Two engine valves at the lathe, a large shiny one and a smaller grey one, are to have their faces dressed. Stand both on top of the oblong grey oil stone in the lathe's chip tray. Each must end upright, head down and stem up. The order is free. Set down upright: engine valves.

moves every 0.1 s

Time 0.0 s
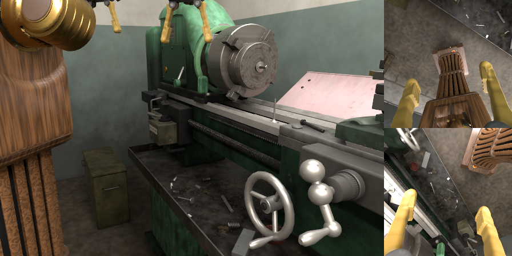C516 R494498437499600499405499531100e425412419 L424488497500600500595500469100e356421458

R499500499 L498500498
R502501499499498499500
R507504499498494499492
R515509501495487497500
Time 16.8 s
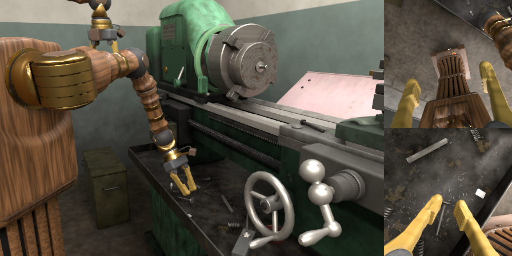C516 R495625481545583468441501420022e452509466 L424518497500600500595500469100e356451458

R492511506
R495506502499501499500
R498502500
hold
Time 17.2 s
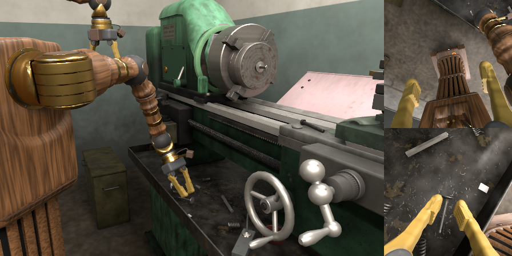C516 R494628482545582465439500421022e451515466 L424518497500600500595500469100e356451458

hold
R499499498500500500497
R499501499
R499503499500499500495
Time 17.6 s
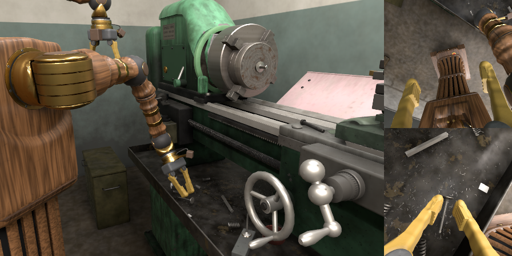C516 R494628482545582465439500421017e451515466 L424518497500600500595500469100e356451458

R499505500
R499505500
R499505500500499500500
R499506499
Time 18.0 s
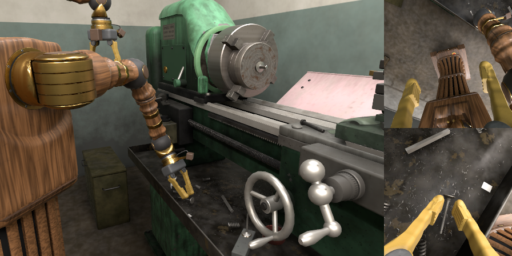C516 R494630483546582465440499420016e451517466 L424518497500600500595500469100e356451458

R499506499
R499506499501499500497
R499506498
R499506498
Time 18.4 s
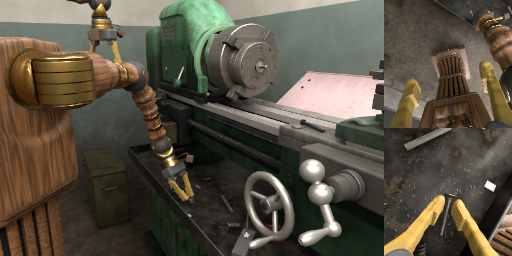C516 R494633483546582466440500420013e451520466 L424518497500600500595500469100e356451458

R499506498
R499506498
R499505498
R499498498 L499500498
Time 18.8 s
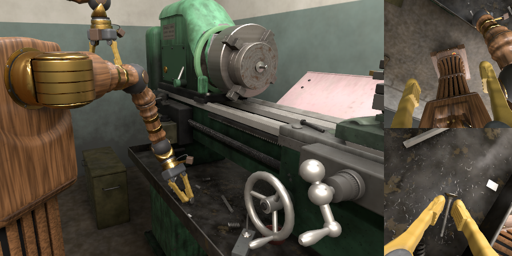C516 R494634483546582466441500420013e451521466 L423518497500600500595500469100e356451458

hold
hold
hold
hold
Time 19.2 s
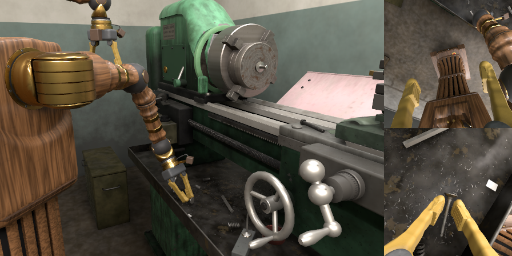C516 R494634483546582466441500420013e451521466 L424518497500600500595500469100e356451458

hold
R499499498
R499500498500500500487
hold
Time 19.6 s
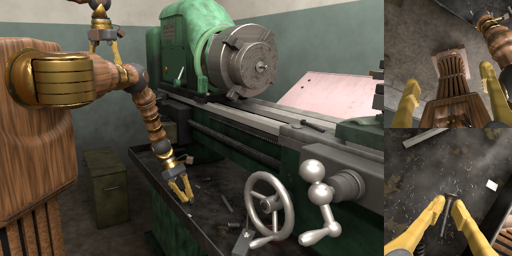C516 R494634483546582466441500420013e451521466 L424518497500600500595500469100e356451458

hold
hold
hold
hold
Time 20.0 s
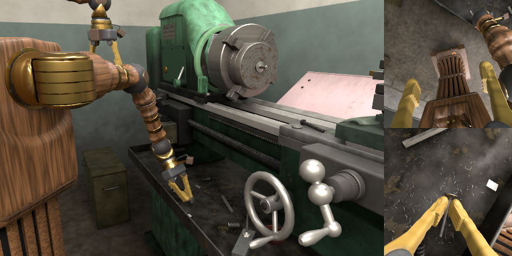C516 R494634483546582466440500420003e451521466 L424518497500600500595500469100e356451458

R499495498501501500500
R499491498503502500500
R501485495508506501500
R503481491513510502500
